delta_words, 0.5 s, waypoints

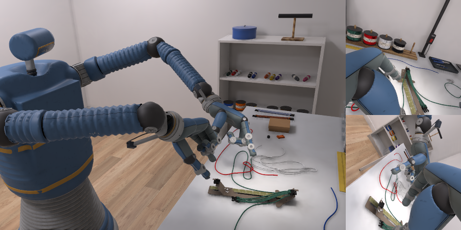R 93 557 888, 51 86 -6, 34 -13 93, 36, tips 27 32 198, 27 117 200, 11 70 119, -18 65 106. L 201 600 1055, -17 65 -74, -97 1 24, 104, tips 26 15 197, 27 -160 200, 11 -70 120, -18 -65 106. Camera 729, -2 39 92, 100 4 0

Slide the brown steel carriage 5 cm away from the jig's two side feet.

done
